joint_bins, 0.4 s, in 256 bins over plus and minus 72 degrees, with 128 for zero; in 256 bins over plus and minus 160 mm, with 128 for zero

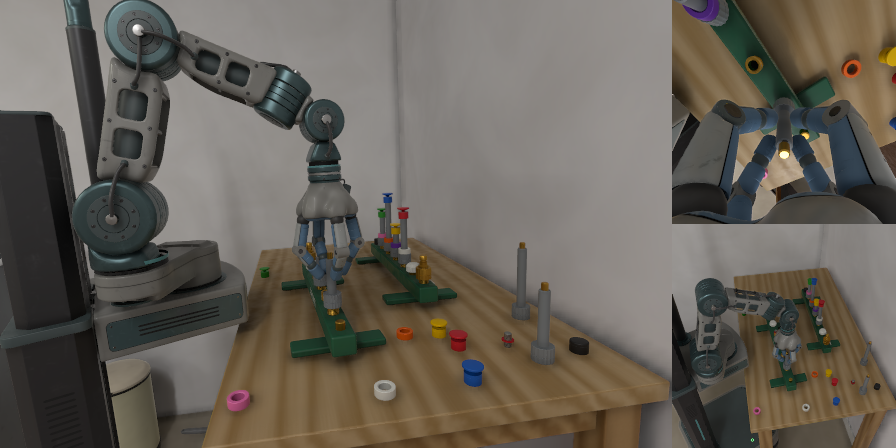R joints 127 -109 7 116 0 57 81, 270 -233 962, 0 0 -100, -17 -99 0, 26, tips 0 -22 157, 23 0 157, 0 23 157, -23 0 157. Torso joints 580. Base. Camera -64 -806 1150, 52 84 -16, 85 -53 -6

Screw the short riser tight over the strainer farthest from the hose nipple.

118 136 123 134 128 127 45 41 128 128 128 128 128 128 128 128 128 128 128 128 128 128 128 128
